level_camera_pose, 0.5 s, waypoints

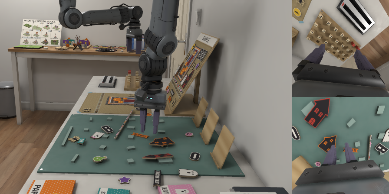R 26 360 859, 0 100 0, -99 0 17, 29. L -60 222 1648, 0 100 0, -53 0 85, 94. Base. Camera 1214, 1 29 96, 100 -4 0
R507590465500600500401500517029 L485555662500600500447500585094 B500500500

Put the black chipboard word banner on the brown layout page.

R511591415500600500400500508029
